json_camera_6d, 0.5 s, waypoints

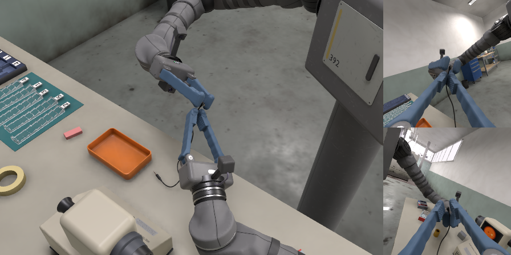R 23 -59 780, 50 53 -69, -75 -14 -64, 12. L 10 -24 786, -13 -86 49, 87 14 48, 0. Camera 781, -1 -70 -71
{"right": {"position": [0.023, -0.059, 0.780], "rotation": [0.434, -0.838, -0.330, -0.753, -0.135, -0.644], "gripper": 0.012}, "left": {"position": [0.010, -0.024, 0.786], "rotation": [0.479, -0.486, -0.731, 0.868, 0.137, 0.477], "gripper": 0.000}}

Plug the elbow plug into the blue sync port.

{"right": {"position": [0.023, -0.059, 0.780], "rotation": [0.433, -0.838, -0.331, -0.753, -0.135, -0.644], "gripper": 0.009}, "left": {"position": [0.010, -0.024, 0.786], "rotation": [0.479, -0.486, -0.731, 0.868, 0.138, 0.477], "gripper": 0.000}}
